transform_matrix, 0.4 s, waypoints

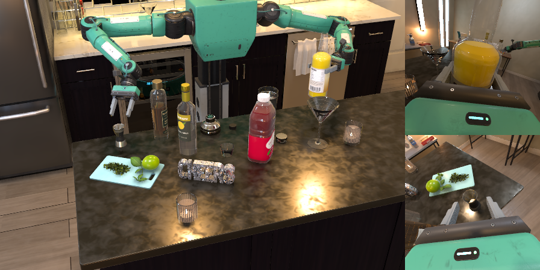R 513 -599 124, 70 -41 -59, -55 -83 -7, 67. L 572 286 228, 42 -91 0, -91 -42 -1, 81. Base. Camera 2229 -716 1042, -82 23 -52, 28 96 -2
right matrix: 0.459 -0.549 0.699 0.513 -0.374 -0.832 -0.409 -0.599 0.806 -0.074 -0.587 0.124; gripper: 0.067
left matrix: -0.004 -0.908 0.419 0.572 -0.005 -0.419 -0.908 0.286 1.000 -0.006 -0.003 0.228; gripper: 0.081
base: 0.000 0.000 0.000

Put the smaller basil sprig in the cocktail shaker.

right matrix: 0.452 -0.814 0.364 0.592 -0.772 -0.562 -0.299 -0.612 0.448 -0.146 -0.882 0.154; gripper: 0.063
left matrix: -0.003 -0.908 0.419 0.576 -0.004 -0.419 -0.908 0.285 1.000 -0.005 -0.003 0.228; gripper: 0.071
